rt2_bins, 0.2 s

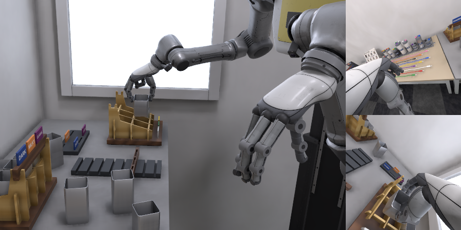R 234 -651 183, -11 -17 -98, 84 -54 0, 52, tips 13 17 134, 25 85 135, 7 85 135, -11 46 60. L 444 200 322, 0 0 -100, -100 0 0, 104, tips 9 10 133, 25 -112 135, 6 -113 135, -11 -113 131. Base. Camera 852 540 560, -51 -80 -31, -85 53 4

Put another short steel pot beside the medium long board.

0 126 130 119 126 128 130 165 128 128 128 128 128 128 128 128 128 128 128 128 128 128 128 128 128 128 0 128 128 128 128 128 128 128 128 128 128 128 128 128 128 128
